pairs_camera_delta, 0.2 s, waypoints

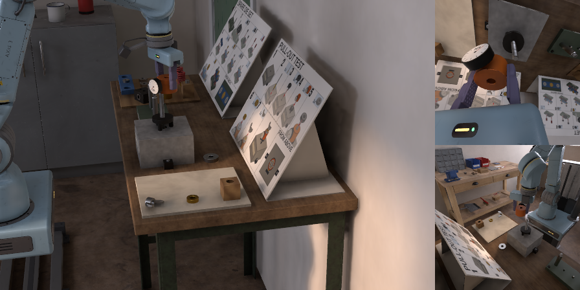R -141 -166 1829, 2 91 41, -58 -32 75, 49. Camera 801, -2 -91 -40

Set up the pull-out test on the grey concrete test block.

position x=-4 y=-9 z=+12 rotation rx=-0.3 ry=+8.3 rz=+3.5 grip=-10
